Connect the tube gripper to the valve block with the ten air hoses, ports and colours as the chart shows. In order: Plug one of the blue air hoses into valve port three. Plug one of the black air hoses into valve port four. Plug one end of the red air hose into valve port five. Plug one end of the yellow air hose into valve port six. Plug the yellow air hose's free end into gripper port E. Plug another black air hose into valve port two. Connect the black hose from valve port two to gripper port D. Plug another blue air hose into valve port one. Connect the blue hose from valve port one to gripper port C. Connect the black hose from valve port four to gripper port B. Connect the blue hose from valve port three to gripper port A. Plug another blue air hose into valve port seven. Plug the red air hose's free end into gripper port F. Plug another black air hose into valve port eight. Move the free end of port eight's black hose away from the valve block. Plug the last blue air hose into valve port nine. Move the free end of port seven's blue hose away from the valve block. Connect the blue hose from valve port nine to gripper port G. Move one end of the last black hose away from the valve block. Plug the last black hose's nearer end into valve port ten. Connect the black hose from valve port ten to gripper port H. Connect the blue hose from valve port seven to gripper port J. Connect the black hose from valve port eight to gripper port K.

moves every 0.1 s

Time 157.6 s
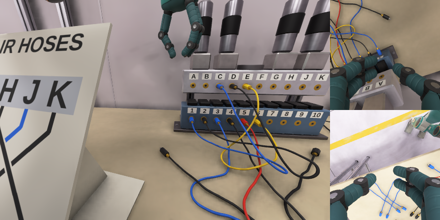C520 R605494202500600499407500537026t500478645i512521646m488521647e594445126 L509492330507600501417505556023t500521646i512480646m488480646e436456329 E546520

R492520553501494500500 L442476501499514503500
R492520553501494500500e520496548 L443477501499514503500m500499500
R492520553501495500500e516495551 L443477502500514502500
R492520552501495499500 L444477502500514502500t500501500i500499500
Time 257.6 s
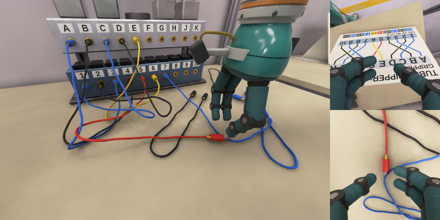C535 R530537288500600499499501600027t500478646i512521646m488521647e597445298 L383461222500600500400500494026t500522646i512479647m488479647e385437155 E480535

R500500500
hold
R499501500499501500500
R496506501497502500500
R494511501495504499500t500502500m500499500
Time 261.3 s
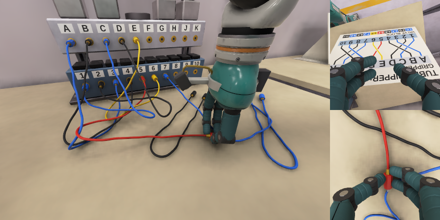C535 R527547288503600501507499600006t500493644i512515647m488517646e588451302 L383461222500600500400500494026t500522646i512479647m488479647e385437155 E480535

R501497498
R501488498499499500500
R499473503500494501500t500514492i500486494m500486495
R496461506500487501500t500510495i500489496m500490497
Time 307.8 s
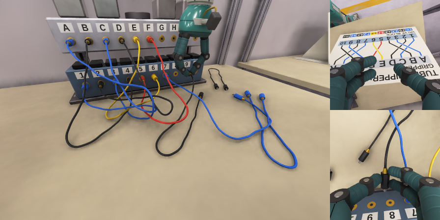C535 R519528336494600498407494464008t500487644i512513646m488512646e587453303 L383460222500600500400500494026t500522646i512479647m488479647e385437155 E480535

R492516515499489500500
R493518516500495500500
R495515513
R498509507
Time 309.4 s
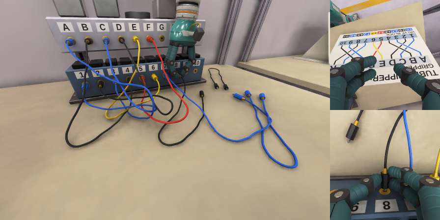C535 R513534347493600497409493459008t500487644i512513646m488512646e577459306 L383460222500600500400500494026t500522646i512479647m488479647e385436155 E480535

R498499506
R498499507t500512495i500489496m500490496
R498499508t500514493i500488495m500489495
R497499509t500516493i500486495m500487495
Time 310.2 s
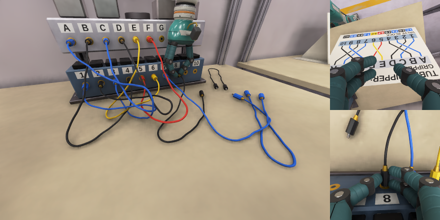C535 R512534350494600496409493458008t500488644i512513647m488512646e573460308 L383460222500600500400500494026t500522646i512479647m488479647e384437156 E480535

hold
hold
R497498511
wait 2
R498498508
R499499504501501501500
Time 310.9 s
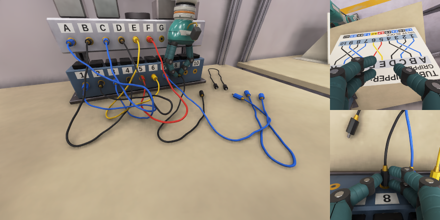C535 R512534350494600496410493458008t500488644i512513647m488512646e573460308 L383460222500600500400500494026t500522646i512479647m488479647e384437156 E480535

R500500501
R500500498500500500500t500512495i500489496m500491496
R500500498t500504499i500496499m500497499
R500500499499500500500t500499500i500501500m500501500
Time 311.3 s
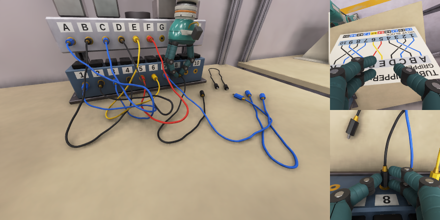C535 R513534349494600497410493458009t500487645i512514647m488512646e575460307 L383460222500600500400500494026t500522646i512479647m488479647e385436155 E480535

Rt500498500i500502500m500502500
Rt500497499i500503499m500503500
Rm500503500
Rt500499500i500502500m500503500
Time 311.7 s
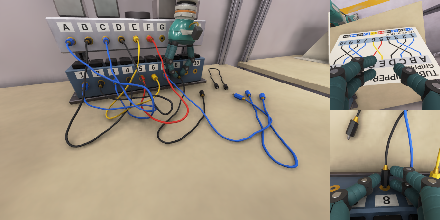C535 R513534349494600496410493458015t500484644i512516646m488515646e574460307 L383460222500600500400500494026t500522646i512479647m488479647e385436155 E480535

Rt500499501
Rt500498501
Rm500501500
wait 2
R501503497504501502500
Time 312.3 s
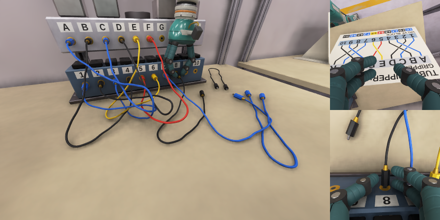C535 R512534349494600497410493458019t500482645i512517647m488518646e575460307 L383460222500600500400500494026t500522646i512479647m488479647e385436155 E480535

R501505495508501503500t500503500i500496500m500497500
R501503496506501502500t500504500i500495500m500496500
R501501498i500495500m500496500
Rt500504501i500495500m500496501
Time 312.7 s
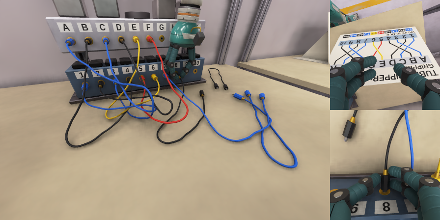C535 R513535347491600504409493458011t500485645i512513647m488514646e579459306 L383460222500600500400500494026t500522646i512479647m488479647e385436155 E480535

Rt500504500i500495500m500496500
Rt500499500i500499500m500498500
Rt500506497i500494498m500495498
Rt500514494i500489495m500490496
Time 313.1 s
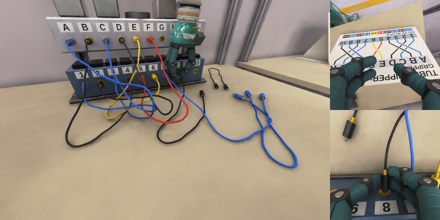C535 R513535347491600503409493458009t500486645i512511647m488513647e579459306 L383460222500600500400500494026t500522646i512479647m488479647e385436155 E480535

Rt500519491i500485493m500485493
Rt500519491i500485493
hold
Rt500513495i500489496m500489496
Rm500490496
hold
Rt500513494m500489496
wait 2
R499499502498500499500
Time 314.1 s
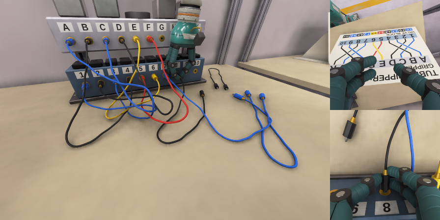C535 R513535347491600503409493458007t500488645i512511647m488513647e579459306 L383460222500600500400500494026t500522646i512479647m488479647e385436155 E480535

R499498503495500498500e489499501
R498498504495499498500t500514494i500488495m500488495
R498498505496499498500t500516493i500486494m500487495
R498499506t500518491i500485493m500485493
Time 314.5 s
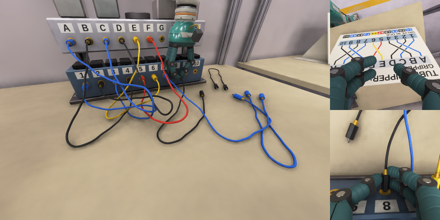C535 R513535348495600495410493458007t500488645i512511647m488513647e575460307 L383460222500600500400500494026t500522646i512479647m488479647e385437155 E480535

R497498508i500484493
R497498510500500501500t500518491
R497498512
R496498513
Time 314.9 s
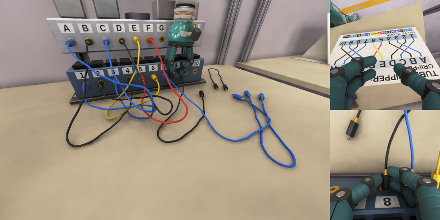C535 R512535350495600494410493458006t500488645i512511647m488513647e572461307 L383460222500600500400500494026t500522646i512479647m488479647e385437155 E480535

R496498512
R496497512
R496496512
hold
hold
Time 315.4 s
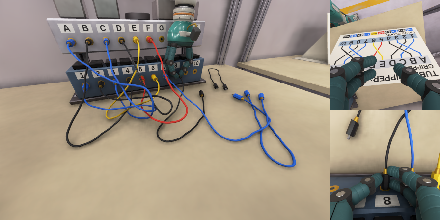C535 R512535350495600493410493457007t500488645i512511647m488513647e571461308 L383460222500600500400500494026t500522646i512479647m488479647e384437156 E480535

R498497507
R499498503
R499499500
R500500497i500485493m500485494
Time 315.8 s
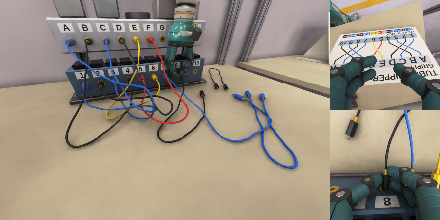C535 R513535349494600495410493458006t500488645i512511647m488512647e573461307 L383460222500600500400500494026t500522646i512479647m488479647e385437155 E480535

R500500497t500512494i500490495m500490496
Rt500501498i500500498m500499498
Rt500494500i500507500m500505500
Rt500493500i500508500m500506500
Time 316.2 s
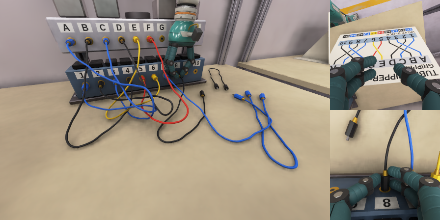C535 R513535348494600495410492458013t500484645i512514646m488515646e574460307 L383460222500600500400500494026t500522646i512479647m488479647e385437155 E480535

Rt500493501i500508501m500506501
Rt500497501i500504501m500503501
Ri500501500m500501500
hold
R500499500
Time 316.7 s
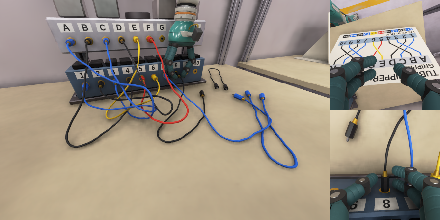C535 R513535348494600495410492458022t500480646i512519647m488519647e574460307 L383460222500600500400500494026t500522646i512479647m488479647e385437155 E480535

R500498499
R502494495
R504488489
R508480482500502500500e517482495
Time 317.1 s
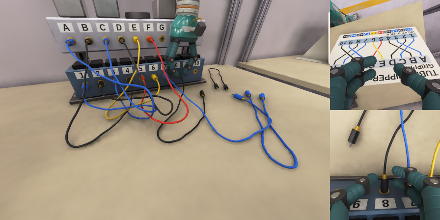C535 R514531345494600495409493458022t500480646i512519646m488519647e577458306 L383460222500600500400500494026t500522646i512479647m488479647e385437155 E480535

R511475478500504499500
R511477483500507499500
R509483491500510499500t500499500i500501500m500501500
R509488498500512499500
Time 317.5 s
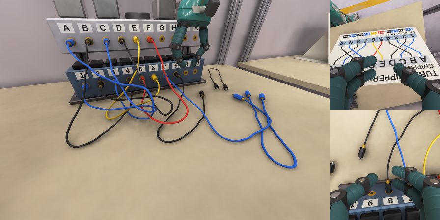C535 R518522339495600497405494470022t500480646i512519646m488519647e585451303 L383460222500600500400500494026t500522646i512479647m488479647e385437155 E480535

R510494500501513499500i500502500m500501500
R515501501501516498500t500499500i500501500m500501500
R519507501500519497500i500501500m500501500
R517509501500517498500
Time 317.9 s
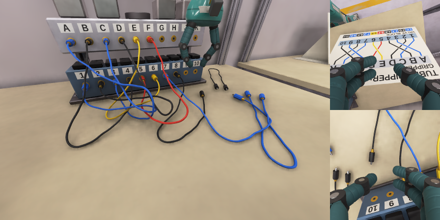C535 R525523339497600499400497495024t500479646i512520647m488520647e589450302 L383460222500600500400500494026t500522646i512479647m488479647e385437155 E480535

R513510501501512499500t500499500i500501500m500501500
R514514502501513498500e507501498
R517519502500515498500e506503498
R513519501500512499500e505505499
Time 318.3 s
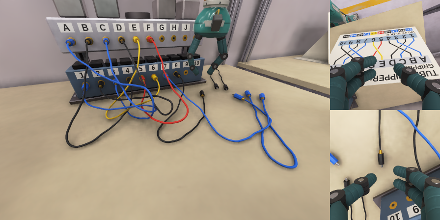C535 R532530340499600500401499515026t500478646i512521647m488521647e593451301 L383460222500600500400500494026t500522646i512479647m488479647e385437155 E480535

R508516500500507499500
R503511500
R501503501500501500500
R500500500
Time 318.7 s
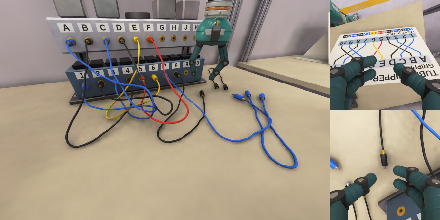C535 R533533340500600500402500519026t500478646i512521647m488521647e593453301 L383460222500600500400500494026t500522646i512479647m488479647e385437155 E480535

hold
R500501499
R499507497500498500500
R499515495500496500500t500501500i500499500m500499500
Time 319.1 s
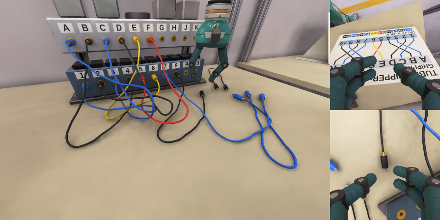C535 R533536339500600500402500517026t500478646i512521647m488521647e593453301 L383460222500600500400500494026t500522646i512479647m488479647e385437155 E480535

R499524493500495500500
R500530492501495500500t500503500i500497500m500497500
R500527494t500505498i500497499m500496499
R500519498t500502500i500498500m500498500
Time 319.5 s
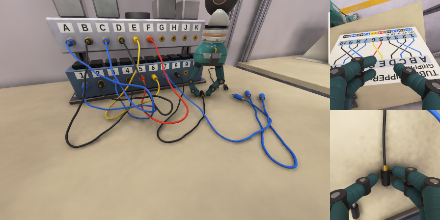C535 R533547337500600501401500512019t500482645i512518646m488517646e593459302 L383460222500600500400500494026t500522646i512479647m488479647e385437155 E480535

R500509500
Rt500502501i500498501m500498501
Rt500503501i500497501m500496501
Rt500504501i500496501
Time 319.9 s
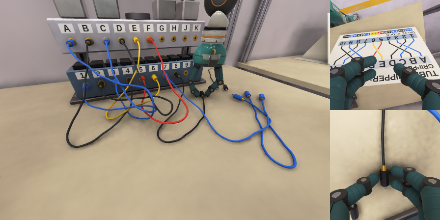C535 R533547337500600501401500512017t500482646i512516647m488515647e593459302 L383461222500600500400500494026t500522646i512479647m488479647e385437155 E480535

Rt500505500i500495500m500495500
Rt500506500i500495500m500495500
Ri500495500m500495500
Rt500501500i500499500m500499500
Rt500508497i500495498m500495498
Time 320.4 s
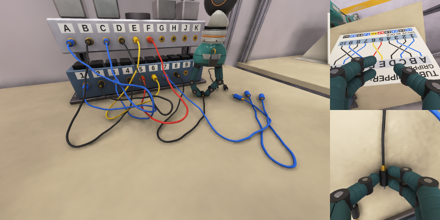C535 R533547337500600501401500512011t500483646i512512647m488512647e592459302 L383461222500600500400500494026t500522646i512479647m488479647e385437155 E480535

Rt500515493i500490495m500490495
Rt500521490i500486493m500486493
Rt500519491i500487494
hold
Rt500518492
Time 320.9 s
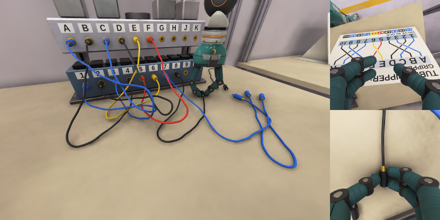C535 R533547337500600501401500512008t500485644i512511646m488510646e592459302 L383460222500600500400500494026t500522646i512479647m488479647e385437155 E480535

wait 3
R500498500
R502489499e503491498
R508476496500504501500e512483493
R518469490500511500500
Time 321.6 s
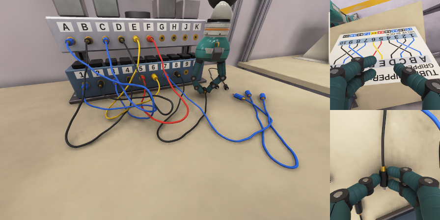C535 R534541336500600501401500515008t500485645i512511646m488510646e595455301 L383460222500600500400500494026t500522646i512479647m488479647e385436155 E480535

R534475482499519500500
R546484476499526500500
R553490473499529500500
R555492472499531500500
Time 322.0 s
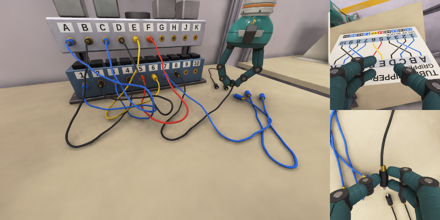C535 R553533327500600500413499549008t500485645i512511646m488510646e613449289 L383460222500600500400500494026t500522646i512479647m488479647e385437155 E480535

R555495471499531500500
R554499470499531499500
R555504471499531499500
R555508471499531500500
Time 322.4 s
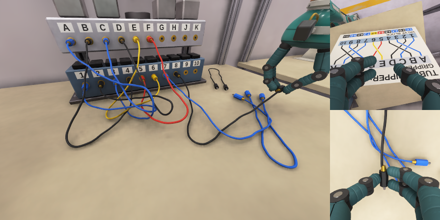C535 R578532314500600500445500583008t500485645i512511646m488510646e630446269 L383460222500600500400500494026t500522646i512479647m488479647e385437155 E480535

R554511471499531500500
R551514473499529500500
R539522479499522499500
R525529486500514499500
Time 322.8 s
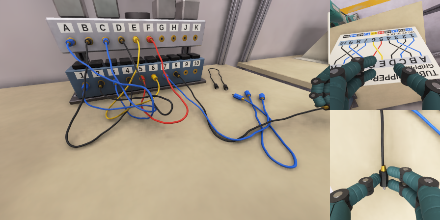C535 R599539303499600499484501599008t500485645i512511646m488510646e638443251 L383460222500600500400500494026t500522646i512479647m488479647e385437155 E480535

R513527494500507500500
R504521499500502500500t500514495i500490496m500490496
R500512500t500505499i500497499m500496499
Rt500499500i500501500m500501500
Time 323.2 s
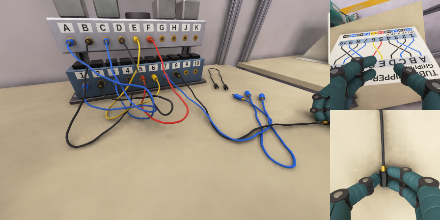C535 R602547302499600500490500600009t500485645i512511646m488511646e638444253 L383460222500600500400500494026t500522646i512479647m488479647e385437155 E480535

Rt500498500i500502500m500502500
Rt500496500i500503500m500503500
hold
Rm500503501
hold
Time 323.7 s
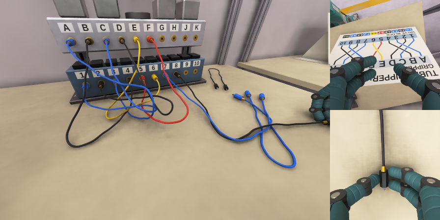C535 R602547302499600500490500600011t500484643i512513645m488512645e638444253 L383460222500600500400500494026t500522646i512479647m488479647e385437155 E480535

R500504499t500496502i500504502m500504502
R502500499t500495502i500505502m500505502
R503494500t500492502i500508502m500510502
R505485501t500492502i500509502m500511502
R505478501t500497500i500506500m500506500e505499484
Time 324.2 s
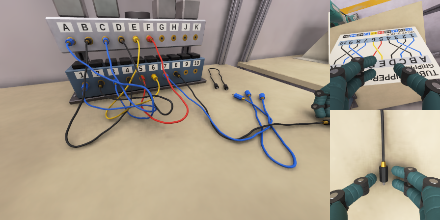C535 R603544301499600500490500600026t500477646i512520647m488520647e638443250 L383460222500600500400500494026t500522646i512479647m488479647e385436155 E480535

R505481500t500501500i500502500m500502500
R503487501m500499500
R502494500t500501500
hold
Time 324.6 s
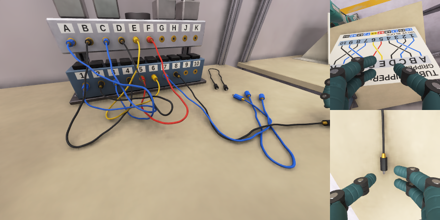C535 R605538302499600500490500599027t500477646i512522647m488522647e640443246 L383460222500600500400500494026t500522646i512479647m488479647e385437155 E480535

hold
R500500500
R499499501
R496496506500495500500
R492492513500489500500
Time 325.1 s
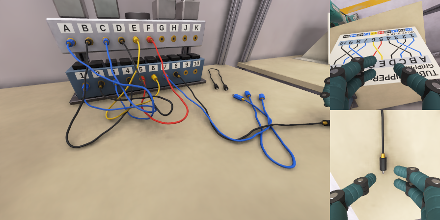C535 R604537303499600500487500599027t500477646i512522647m488521647e639443247 L383460222500600500400500494026t500522646i512479647m488479647e385437155 E480535

R485486523500482500500
R479482531500475500500
R473480540500468500500
R470481544500465500500
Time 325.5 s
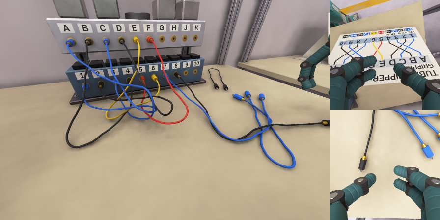C535 R595530316500600499452500588027t500477646i512522647m488521647e635444258 L383460222500600500400500494026t500522646i512479647m488479647e385437155 E480535

R470488544500465500500
R472497541501468500500
R480510531501477500500
R488521519500485500500
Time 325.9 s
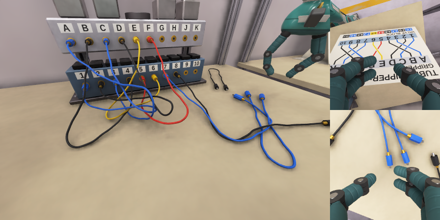C535 R584528333500600500418500557027t500477646i512522647m488521647e626447275 L383460222500600500400500494026t500522646i512479647m488479647e385437155 E480535

R495523509
R499519502501498500500
R500511500
hold
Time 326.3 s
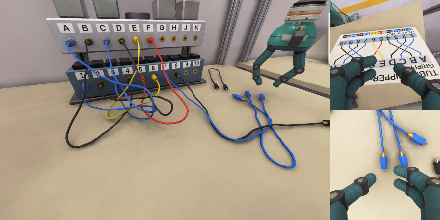C535 R582536335500600500414500552027t500477646i512522647m488521647e623450279 L383460222500600500400500494026t500522646i512479647m488479647e385437155 E480535

hold
hold
R499505496e499496500
R498511493500499500500t500501500i500499500m500499500e499499501
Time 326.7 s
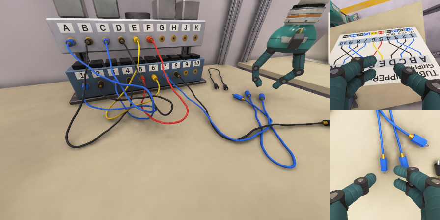C535 R582538334500600500414500552027t500477646i512522647m488521647e623449279 L383460222500600500400500494026t500522646i512479647m488479647e385436155 E480535

R498519491500498500500t500504499i500497499m500496499
R498524490500498500500t500503500i500497500m500497500
R499521493t500505499i500496499m500496499
R500515498t500501500i500498500m500499500
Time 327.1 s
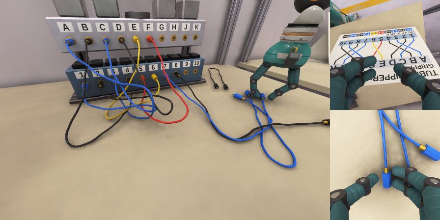C535 R581546331500600500413500550019t500482645i512518646m488518646e623451280 L383460222500600500400500494026t500522646i512479647m488479647e385436155 E480535

R500508500t500505499i500496499m500496499
Rt500499501i500501501m500501501
Rt500503501i500497501m500497501
Rt500503501i500497501m500497501
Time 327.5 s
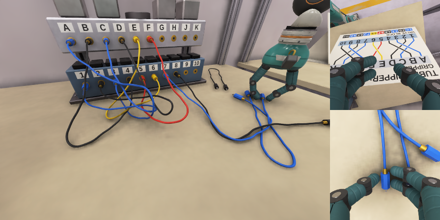C535 R581547331500600500413500550016t500483645i512516646m488516646e623451281 L383460222500600500400500494026t500522646i512479647m488479647e385437155 E480535

Rt500504501i500496501m500496501
Rt500505500i500495500m500495500
Rt500506500i500495500m500495500
Rt500501500i500494500m500499500
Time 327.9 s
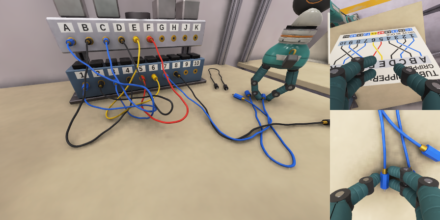C535 R581546331500600500413500550010t500485646i512512647m488512647e623451281 L383460222500600500400500494026t500522646i512479647m488479647e385437155 E480535

Rt500505498i500497499m500496499
Rt500512494i500492496m500491496
Rt500520491i500488494m500486494
Rt500520491i500487494m500486494
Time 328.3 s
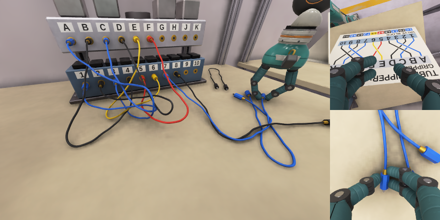C535 R581547331500600500413500550007t500487645i512510646m488511646e623451281 L383460222500600500400500494026t500522646i512479647m488479647e385436155 E480535

Ri500487494m500486494
hold
hold
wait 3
R501497500
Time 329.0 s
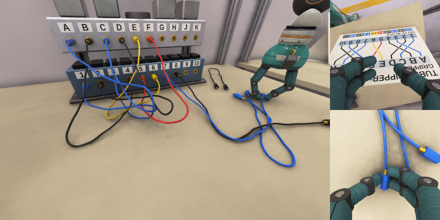C535 R581547331500600501413500549007t500487645i512510646m488511646e623451281 L383460222500600500400500494026t500522646i512479647m488479647e385436155 E480535

R502487500
R502473504500497500500
R504465506500494500500
R506467508500492501500
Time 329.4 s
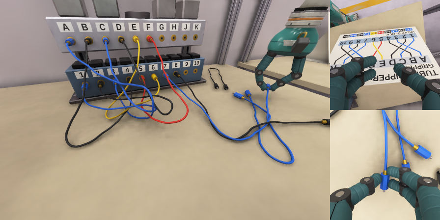C535 R582536332500600500411500546007t500487645i512511646m488511646e625448278 L383460222500600500400500494026t500522646i512479647m488479647e385436155 E480535

R507475510500492501500
R505483509500492500500
R500487508500492500500
R489488507500487501500
